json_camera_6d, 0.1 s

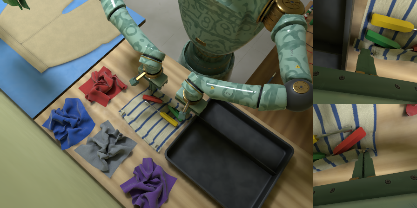R -13 -71 1016, 0 41 91, -76 -59 27, 2. L 125 26 974, -1 41 91, -76 -59 26, 0. Base. Camera 933, 1 -41 -91
{"right": {"position": [-0.013, -0.071, 1.016], "rotation": [-0.652, 0.693, -0.309, -0.759, -0.592, 0.271], "gripper": 0.002}, "left": {"position": [0.125, 0.026, 0.974], "rotation": [-0.648, 0.693, -0.317, -0.761, -0.593, 0.262], "gripper": 0.000}, "base": [0.000, 0.000, 0.000]}

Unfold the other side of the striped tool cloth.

{"right": {"position": [-0.013, -0.071, 1.016], "rotation": [-0.651, 0.693, -0.309, -0.759, -0.592, 0.271], "gripper": 0.000}, "left": {"position": [0.125, 0.026, 0.974], "rotation": [-0.649, 0.693, -0.315, -0.761, -0.593, 0.263], "gripper": 0.000}, "base": [0.000, 0.000, 0.000]}
